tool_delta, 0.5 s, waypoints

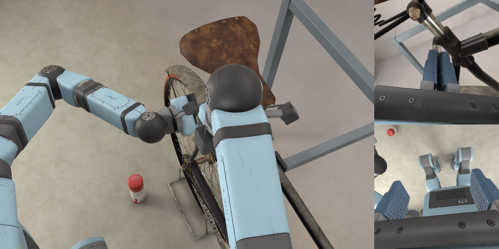R 74 605 347, 0 100 0, 42 0 -91, 94. L 92 826 622, 91 0 41, 33 60 -73, 5. Camera 1751, 2 83 56, 100 -3 0

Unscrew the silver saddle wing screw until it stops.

R500500500 L500500500500500381495
